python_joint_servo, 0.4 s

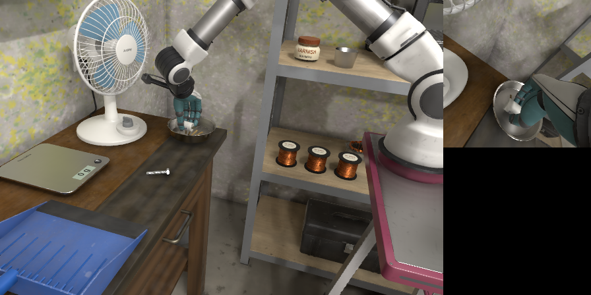R joints 13 50 26 96 -67 65 140, 883 -171 814, 0 0 -100, 0 -100 0, 22, tips 15 29 124, 20 66 125, 4 65 125, -12 64 122. Camera 535 692 1250, 22 -85 -48, -95 -29 7
arm.servo_j([0.234, 0.877, 0.448, 1.669, -1.162, 1.141, 2.446])
arm.gripper.move(0.022)
arm.move_thumb(0.015, 0.029, 0.124)
arm.move_index(0.020, 0.066, 0.125)
arm.move_middle(0.004, 0.065, 0.125)
arm.move_ring(-0.012, 0.064, 0.122)

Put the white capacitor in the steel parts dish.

arm.servo_j([0.221, 0.909, 0.430, 1.662, -1.176, 1.122, 2.470])
arm.gripper.move(0.007)
arm.move_thumb(0.015, 0.044, 0.120)
arm.move_index(0.020, 0.057, 0.123)
arm.move_middle(0.004, 0.060, 0.123)
arm.move_ring(-0.013, 0.061, 0.121)
